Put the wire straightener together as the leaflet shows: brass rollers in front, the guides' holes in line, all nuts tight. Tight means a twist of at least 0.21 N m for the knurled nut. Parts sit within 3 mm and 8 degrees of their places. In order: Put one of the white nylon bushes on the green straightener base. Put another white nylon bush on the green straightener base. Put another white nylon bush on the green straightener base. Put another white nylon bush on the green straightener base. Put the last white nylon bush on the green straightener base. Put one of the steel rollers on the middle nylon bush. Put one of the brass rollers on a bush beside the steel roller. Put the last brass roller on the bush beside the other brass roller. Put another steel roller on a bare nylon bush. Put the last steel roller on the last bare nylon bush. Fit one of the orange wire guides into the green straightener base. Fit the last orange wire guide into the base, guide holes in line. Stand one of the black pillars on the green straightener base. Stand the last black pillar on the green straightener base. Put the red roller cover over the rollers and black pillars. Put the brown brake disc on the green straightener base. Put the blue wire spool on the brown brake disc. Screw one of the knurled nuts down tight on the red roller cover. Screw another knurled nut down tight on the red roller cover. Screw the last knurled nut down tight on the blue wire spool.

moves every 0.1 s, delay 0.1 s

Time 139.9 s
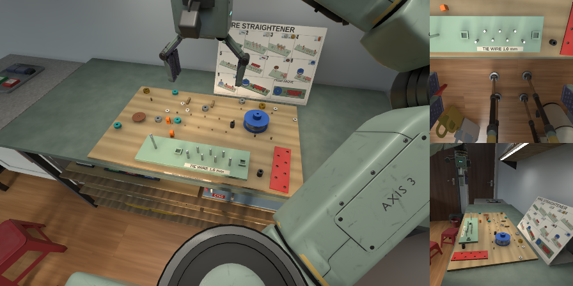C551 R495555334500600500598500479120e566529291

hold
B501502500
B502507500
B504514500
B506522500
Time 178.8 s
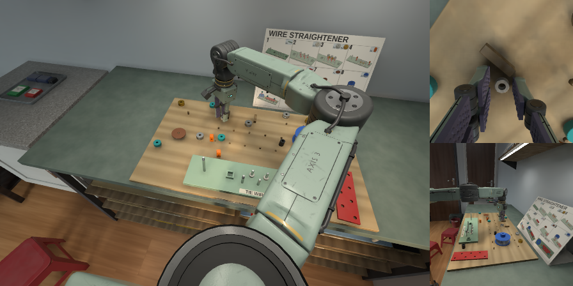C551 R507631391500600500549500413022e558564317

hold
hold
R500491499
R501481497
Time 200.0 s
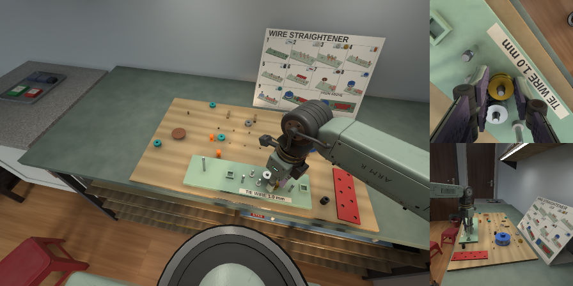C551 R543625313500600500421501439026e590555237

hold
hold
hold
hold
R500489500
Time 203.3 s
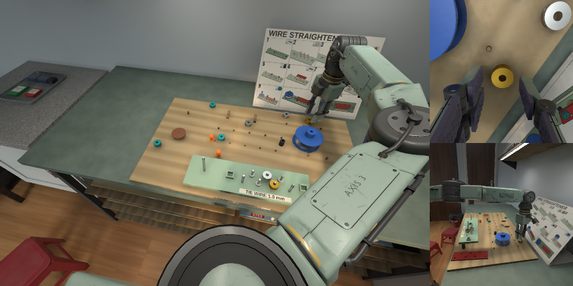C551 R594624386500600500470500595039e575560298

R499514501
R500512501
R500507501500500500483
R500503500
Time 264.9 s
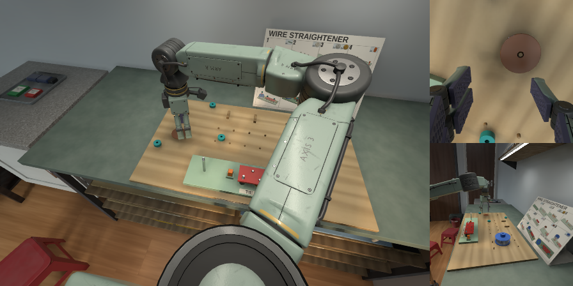C551 R472619364501600499483501598065e548551320

R492514507501496500500
R497508503501498500500
hold
R501500500
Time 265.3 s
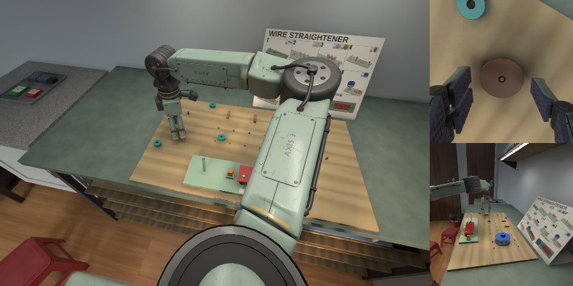C551 R465625369501600500475501597065e543554324

hold
hold
hold
R500504500
R500508500
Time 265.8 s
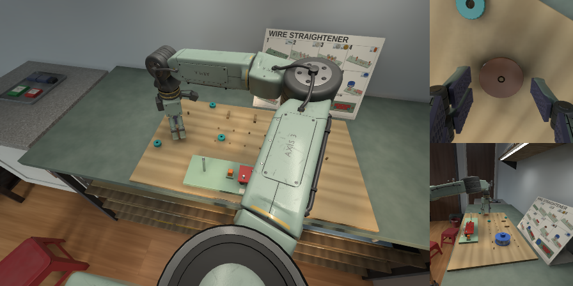C551 R465625369500600500475500597065e543555324

R500510500
R500508500500500500481
hold
R500502500
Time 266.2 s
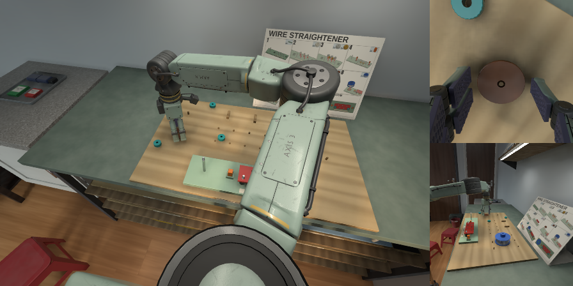C551 R465629369500600500475500597064e543556325

hold
hold
hold
R500490500500500500494
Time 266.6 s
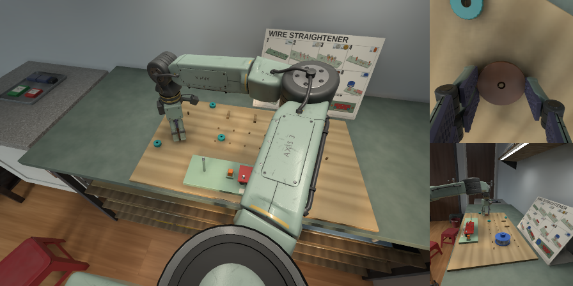C551 R465629369500600500475500597050e543556325

R501479498
R506469490500499500500
R512465481
R518466471
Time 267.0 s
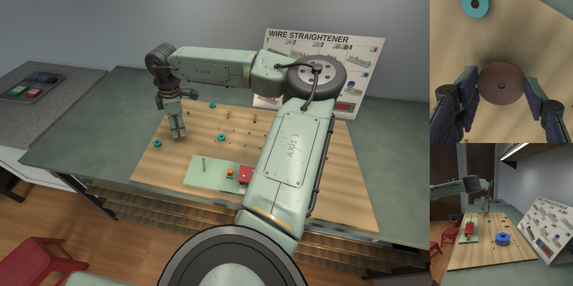C551 R467621367500600500475500597050e545552323

R523471463499499500500
R527477458499498500500e533487470
R528482456e533491468
R528487454499499500500e532494466
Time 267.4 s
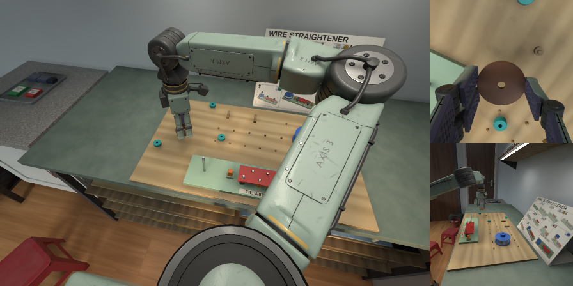C551 R476609353500600501473499596050e556544312

R528491455499499499500
R526497459499498499500
R522502466
R514507477498499500500
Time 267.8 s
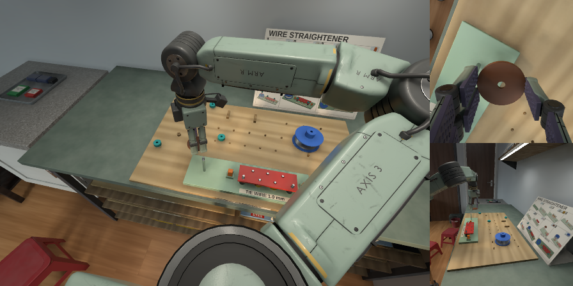C551 R487604334500600502471499596050e569542297

R507510488498499500500
R503508495499499500500
hold
hold
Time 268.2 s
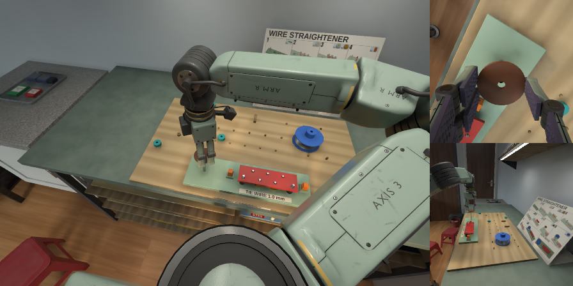C551 R491607328500600500470500595050e574543291

hold
R500501500
R500503500
R500505500
R500506500
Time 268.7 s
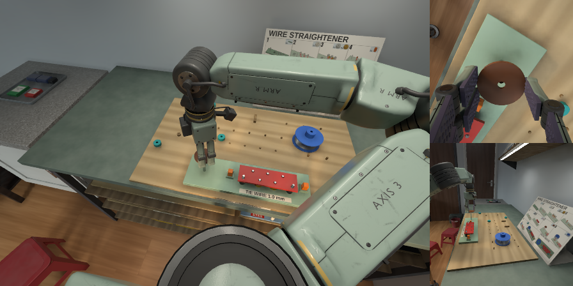C551 R491608328500600500470500595050e574544292

R499508500
R499509500
R500509500
R500506500
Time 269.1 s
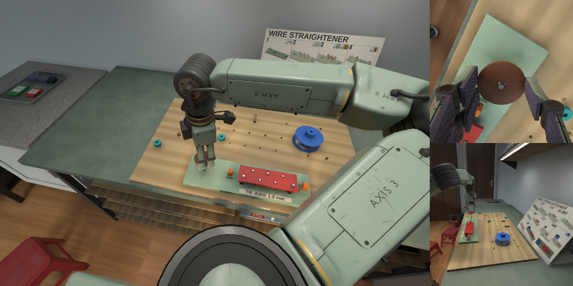C551 R491611328500600500470500595050e574545292

R500504500
hold
hold
hold
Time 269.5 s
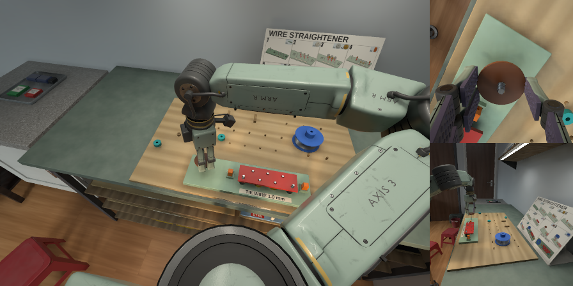C551 R491613328500600500470500595050e574545293

R500505500
R500511500
R500519500e503511504
R500524500
R500525500
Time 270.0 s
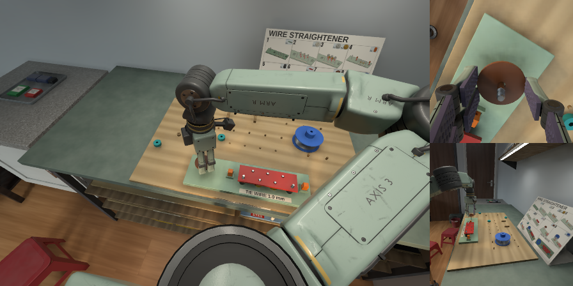C551 R491618328500600500470500595050e574548294

R500521500
R500514500
R500508500
R500503500
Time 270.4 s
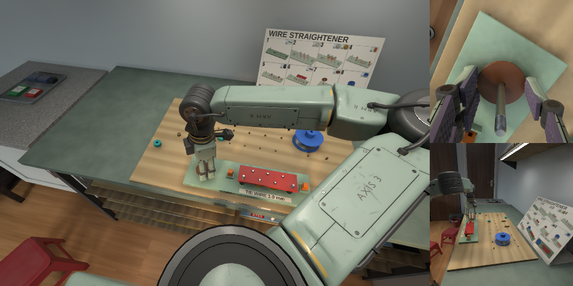C551 R491627328500600500470500595050e574551296

R500501500
hold
hold
R500501500500500500510
R500501500500500500509
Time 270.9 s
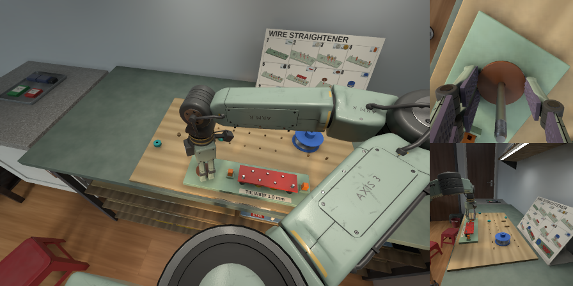C551 R491628328500600500470500595050e574552296

hold
hold
hold
hold
R501490500
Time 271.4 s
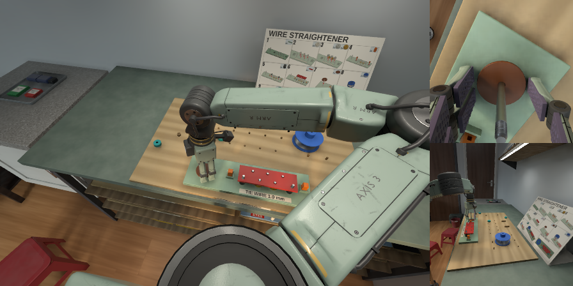C551 R491628328500600500470500595059e574552296

R504480501500500500497
R514474505
R527474510500500500495
R539477514
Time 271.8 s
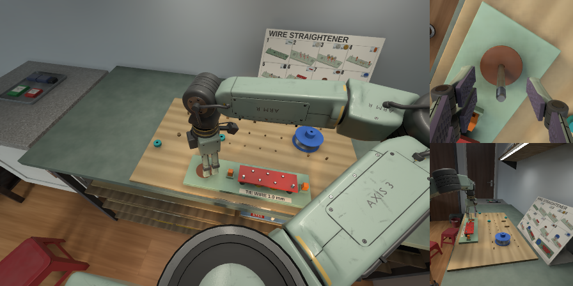C551 R495619329500600500470500595055e576549292

R546482516500500500497e518505468
R548487516
R549490517
R550492518
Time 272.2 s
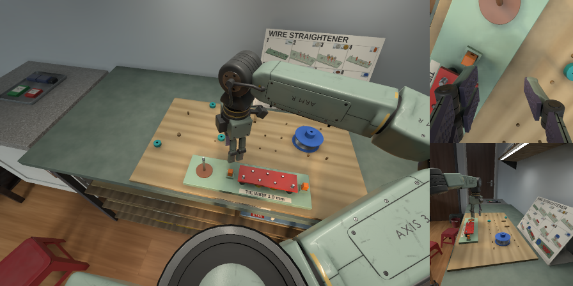C551 R515612336499600500470499595051e583550279

R550494518500500499495
R550495518
R550496517500500499497
R551498518e505508490
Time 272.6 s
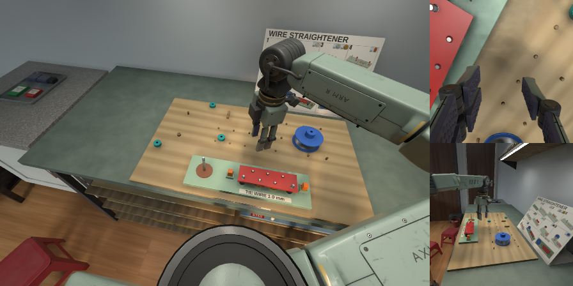C551 R536609343500600500470500595045e587552270

R551499518e504509493
R550500518
R550501518
R550502518
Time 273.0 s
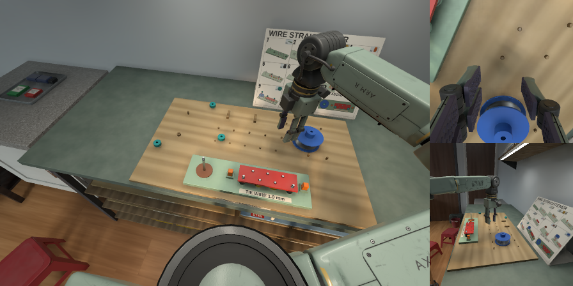C551 R558608351500600500470500595044e588555266

R548504517
R544506516
R535507513
R525508509
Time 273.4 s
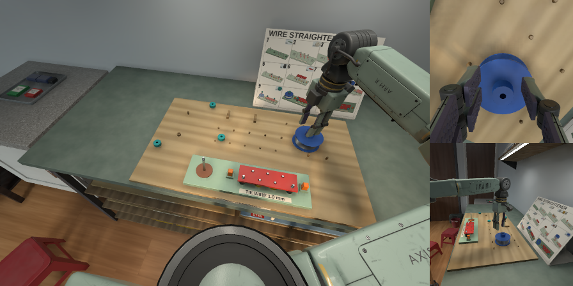C551 R575610357499600500470500595045e589558268

R514509506
hold
R501502501
hold
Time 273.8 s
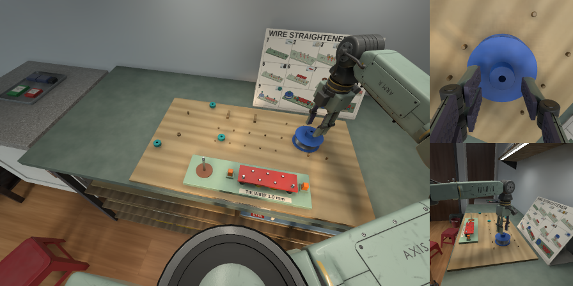C551 R583613360500600500470500595045e588559270

R500500500
hold
R500503500
R500507500
R500513501
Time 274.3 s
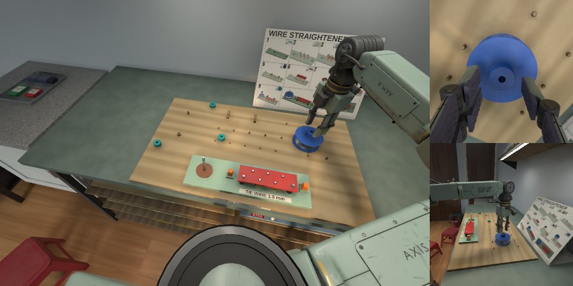C551 R583614360500600500470500595044e589560270

R500516501
R500512501
R500507500500500500479
R499504500
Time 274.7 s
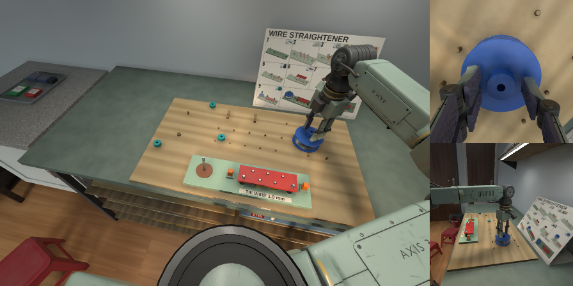C551 R583619360500600500470500595045e589562270

hold
R500501500
hold
hold
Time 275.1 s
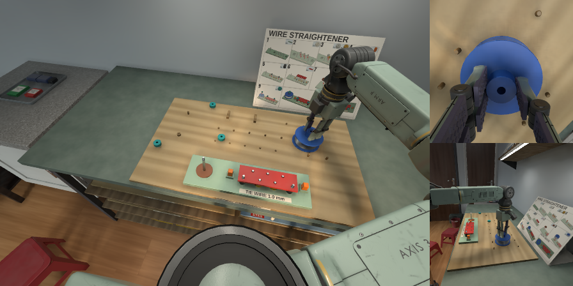C551 R583620360500600500470500595030e589563270

R500490500
R497480499
R485470495501500500490
R473465490
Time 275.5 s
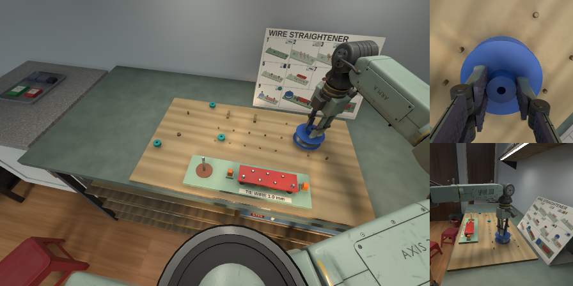C551 R582615359500600500470500595030e589561270

R462468487500500500500
R455473484e498487496
R451480483
R450482482
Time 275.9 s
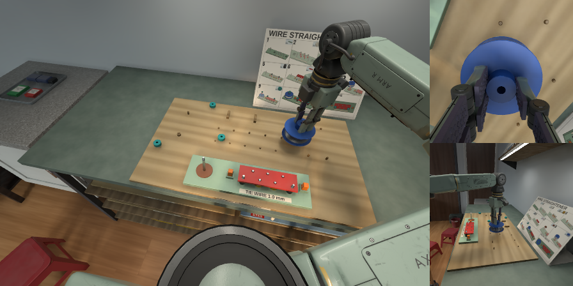C551 R565604354501600501470500595029e588554267

R450484482
R450486482
R448488482
R449489483
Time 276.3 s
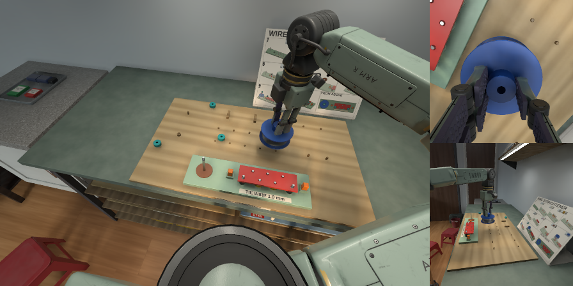C551 R544598346501600501470500595029e586549267

R449490483
R449491482
R449493482e490489517
R448494482e491499525
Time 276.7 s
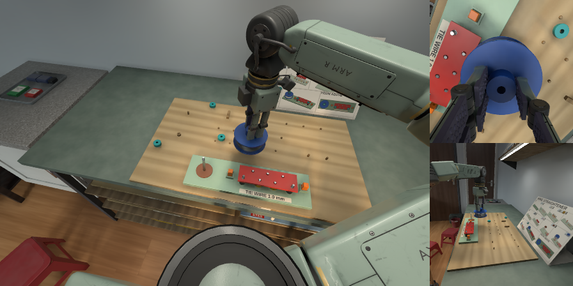C551 R522595339501600500470500595029e583543271

R448495482e490504531
R449497482e486498530
R455499485
R463501487e486499525
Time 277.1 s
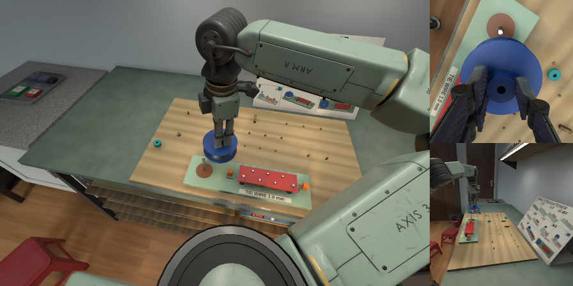C551 R500594331501600500470500595029e578541283

R475504491e492509522
R486507496e497512515
R494504498e499508508
Re500503502
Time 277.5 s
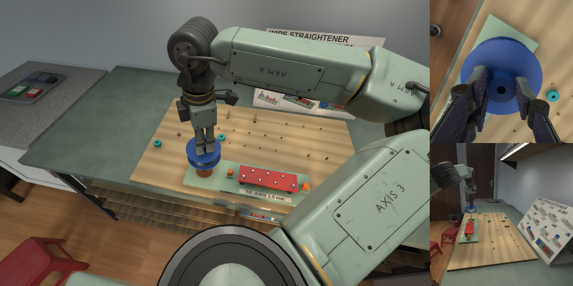C551 R491597328500600500470500595029e574543291

R500498500
hold
hold
R500500500
R500501500
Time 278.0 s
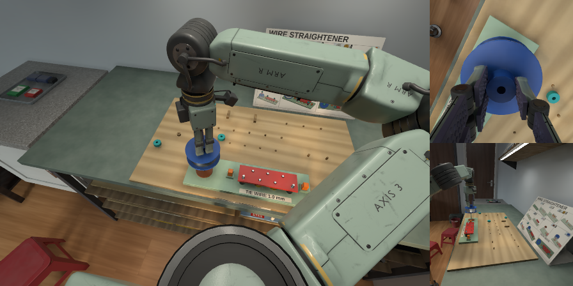C551 R491597328500600500470500595029e574544292

R500502500
R500504500
R500506500
R500507500
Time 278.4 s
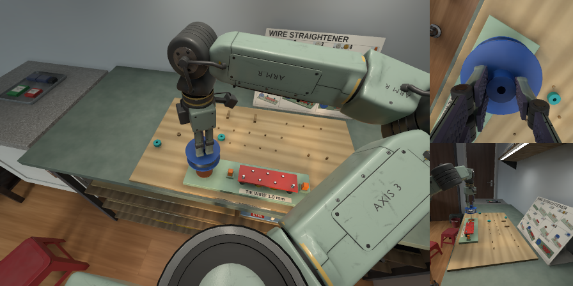C551 R491598328500600500470500595029e574544292

R500507500
R500505500
hold
R500503500
